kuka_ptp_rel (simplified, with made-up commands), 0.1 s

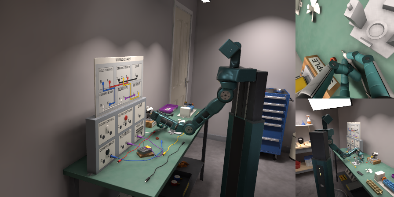R joints 38 33 77 -80 -102 -109, 311 -430 873, -43 -41 -80, 58 56 -60, 19, tips 0 29 106, 12 7 151, -9 5 150. Torso joints 588. Base. Camera 1097 1208 1504, -35 -91 -21, -93 35 3

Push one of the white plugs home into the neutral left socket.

PTP_REL {A1 0.00, A2 0.22, A3 0.65, A4 -0.18, A5 -0.14, A6 -0.88}
GRIP(4.4)
